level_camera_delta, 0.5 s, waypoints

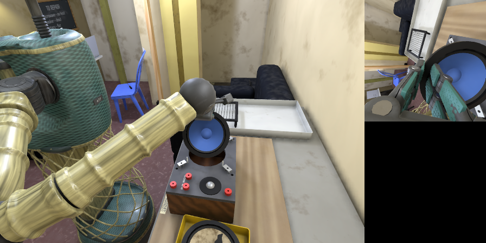R 54 370 600, 16 65 74, -15 76 -63, 15. Base. Camera 1551, -5 56 83, 100 8 0

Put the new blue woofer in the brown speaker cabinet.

R510609553435500515485 B500500500
